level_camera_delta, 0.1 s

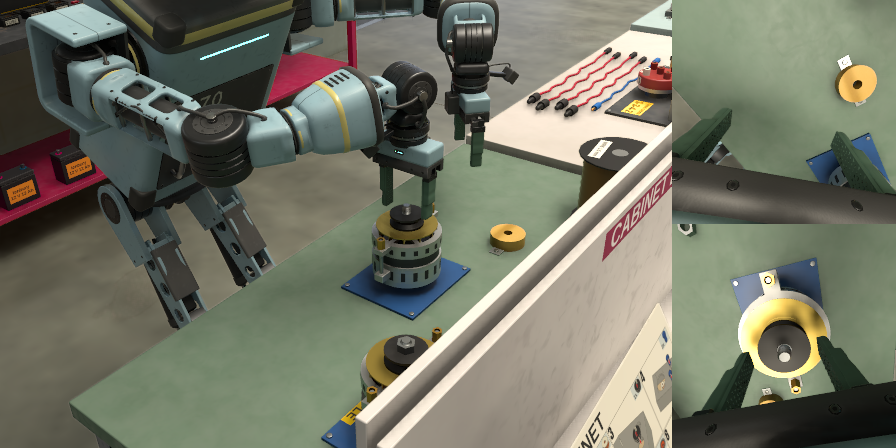R 91 627 1108, -1 100 -1, -76 0 64, 71. L 228 631 1333, 0 100 1, 11 1 -99, 110. Base. Camera 784, -2 51 86, 100 5 0

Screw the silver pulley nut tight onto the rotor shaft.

R499477494500501500500 L500500500 B500500500
